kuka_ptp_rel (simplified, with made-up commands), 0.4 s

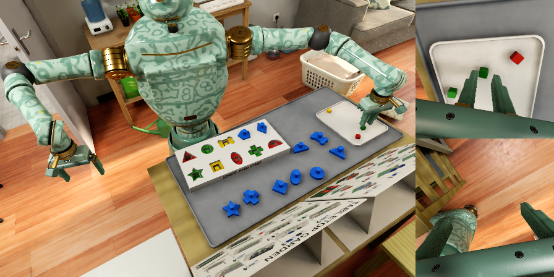R joints 151 74 -146 116 -110 91 -173, 439 -399 121, 0 0 -100, 1 -100 0, 110. L joints 86 87 -87 62 123 -93 3, 389 700 52, -1 1 -100, 1 -100 -1, 22. Torso joints 217. Base. Camera 1004 6 789, -68 5 -73, 17 98 -9

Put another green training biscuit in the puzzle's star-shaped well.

L: PTP_REL {A1 -0.37, A2 0.10, A3 -0.12, A4 0.16, A5 0.01, A6 0.83, A7 -0.35}
